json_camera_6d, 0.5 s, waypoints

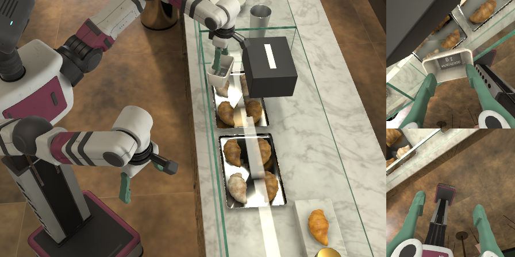R -120 124 1031, 0 61 79, -66 59 -47, 100. L 93 -239 1490, -4 58 81, -36 75 -55, 64. Camera 2220, 0 -62 -79
{"right": {"position": [-0.120, 0.124, 1.031], "rotation": [0.755, 0.518, -0.402, -0.655, 0.595, -0.466], "gripper": 0.100}, "left": {"position": [0.093, -0.239, 1.490], "rotation": [0.933, 0.313, -0.176, -0.357, 0.752, -0.554], "gripper": 0.064}}

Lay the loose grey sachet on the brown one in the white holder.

{"right": {"position": [-0.119, 0.123, 1.031], "rotation": [0.755, 0.518, -0.402, -0.655, 0.594, -0.466], "gripper": 0.100}, "left": {"position": [0.074, -0.256, 1.395], "rotation": [0.934, 0.315, -0.167, -0.356, 0.804, -0.476], "gripper": 0.100}}
